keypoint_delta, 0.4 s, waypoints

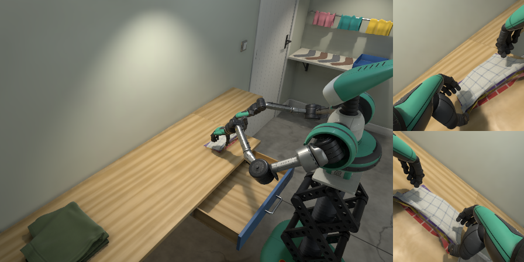R 280 992 1520, -8 100 -6, -85 -4 52, 56, tips 15 11 124, 21 82 125, 4 82 125, -12 83 121, -27 84 109. L 162 994 1375, 3 99 10, 72 4 -69, 56, tips 15 -11 124, 21 -82 125, 4 -83 125, -13 -83 122, -28 -85 109. Base. Camera 1924, 1 56 83, 100 -1 0

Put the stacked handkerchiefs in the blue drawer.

R514545487481506514477488520t500499500i500500500m500500500r500501500l500502500 L512543493483507513475490516t500501500i500500500m500500500r500500500l500500500 B500500500
